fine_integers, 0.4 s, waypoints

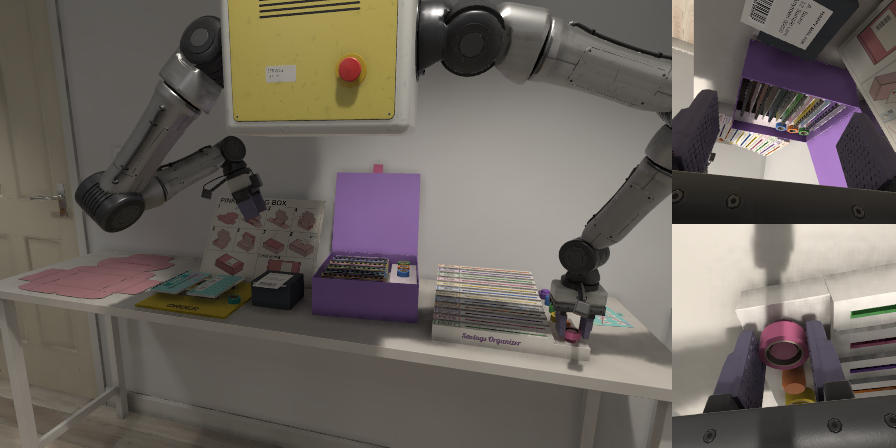R 224 -494 859, 6 0 -100, 2 100 0, 35. L 290 291 1073, 9 -38 -92, 97 24 0, 94. Base. Camera -679 -203 1253, 95 26 -20, 26 -96 0
22355,-49429,85895,347,30778,18,3502,29003,29109,107324,17326,22093,-3524,9361,0,0,0

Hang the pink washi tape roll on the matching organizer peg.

22342,-49395,84815,349,30777,-2,2910,29002,29113,107329,17327,22094,-3524,9361,-3,11,-1
